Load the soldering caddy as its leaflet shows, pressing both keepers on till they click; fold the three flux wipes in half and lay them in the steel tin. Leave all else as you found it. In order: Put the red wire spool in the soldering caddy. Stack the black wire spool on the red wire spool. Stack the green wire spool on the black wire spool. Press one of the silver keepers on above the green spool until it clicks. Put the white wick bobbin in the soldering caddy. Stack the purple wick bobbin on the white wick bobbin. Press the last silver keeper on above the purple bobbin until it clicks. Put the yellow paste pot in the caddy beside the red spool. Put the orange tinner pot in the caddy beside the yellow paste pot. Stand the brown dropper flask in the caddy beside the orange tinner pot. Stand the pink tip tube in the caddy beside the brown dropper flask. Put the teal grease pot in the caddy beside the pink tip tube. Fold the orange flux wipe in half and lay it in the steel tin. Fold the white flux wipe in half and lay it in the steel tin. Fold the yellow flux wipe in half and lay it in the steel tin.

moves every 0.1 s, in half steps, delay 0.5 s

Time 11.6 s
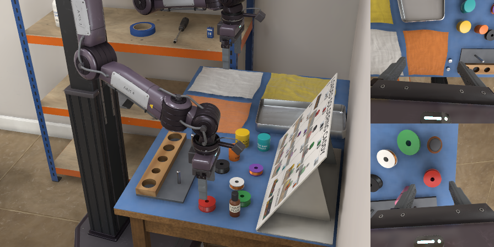C533 R505729524500600500471500404070e432652571 L529686632500600500463500407110e462652688

R498514502
R500504502
hold
hold
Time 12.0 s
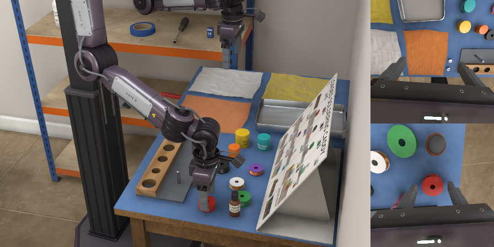C533 R505740524500600500471500404064e433651567 L529686631500600500463500407110e462652688

R498498502500500500497
hold
hold
hold
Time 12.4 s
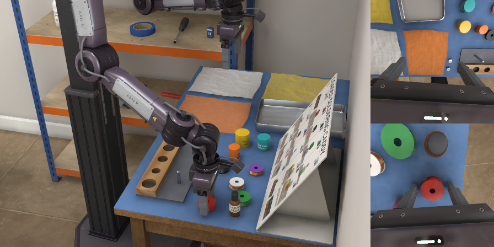C533 R505743524500600500471500404064e434651566 L529686632500600500463500407110e462652688

hold
R500498502500500500497
hold
R498498502500500500497
R498498502
R498498502500500500497
hold
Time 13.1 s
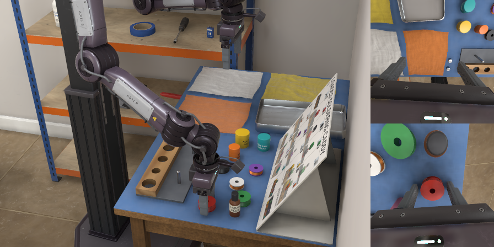C533 R505743524500600500471500404061e434651566 L529686632500600500463500407110e462652688

R500498502498500500497
hold
R498498500500500500497
hold
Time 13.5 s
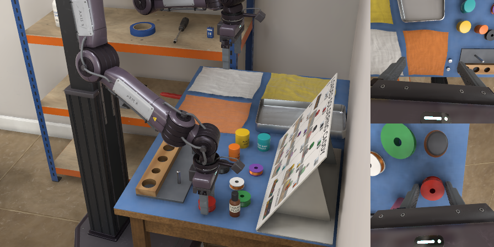C533 R505743524500600500471500404055e435651566 L529686631500600500463500407110e462652688

R498498502500500500497
hold
hold
R500498502
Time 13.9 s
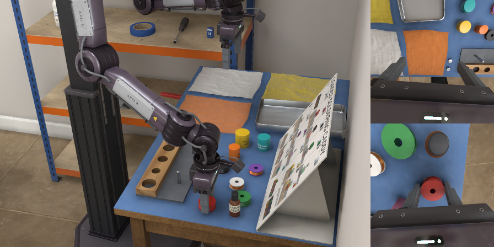C533 R505743524500600500471500404049e434651566 L529686631500600500463500407110e462652688

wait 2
R498490502
R498478502
R498462502
R500446502
R500434502
